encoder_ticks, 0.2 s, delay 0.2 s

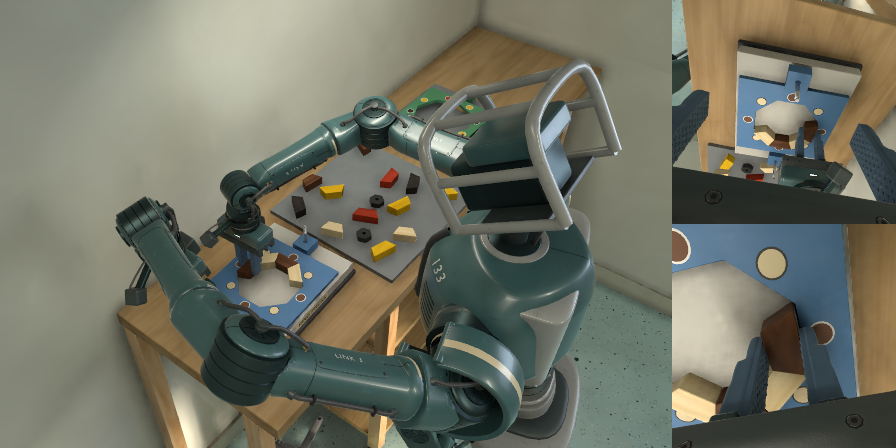R joints 94 17 -105 72 -81 78 -24, 541 -73 67, -1 1 -100, 98 -22 -1, 25. L joints 128 32 -126 79 -41 78 109, 510 157 255, -7 -28 -96, 97 -26 0, 110. Torso joints 404. Base. Camera 6 758 1139, 27 -66 -70, -93 -38 0
3117,2237,852,2863,1122,2935,1775,25,3499,2407,616,2953,1586,2937,3283,110,404,0,0,2048

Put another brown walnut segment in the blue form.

3115,2238,851,2860,1121,2933,1772,40,3499,2406,616,2952,1586,2937,3283,110,404,0,0,2048
